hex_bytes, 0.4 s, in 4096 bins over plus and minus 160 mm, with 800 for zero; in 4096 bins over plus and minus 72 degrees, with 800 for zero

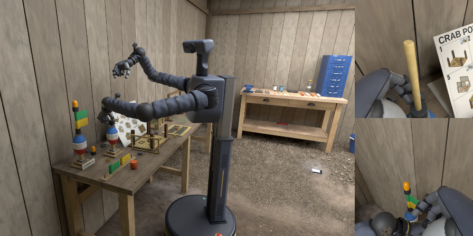R -341 133 1285, 4 76 -64, -100 0 -5, 33, tips 15 14 124, 15 79 125, 7 44 74, -10 40 66, -21 39 60. L -428 432 1308, 23 87 44, 88 0 -47, 36, tips 16 -21 124, 24 -72 125, 5 -73 125, -10 -41 59, -22 -41 52. Base. Camera 1428, 1 29 96, 100 -2 0

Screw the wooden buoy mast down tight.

800800800800800800A848008008008008008008008008008008008008008008008068198099667FD56C9968007F180080080080080080080080180482E802812830800800800
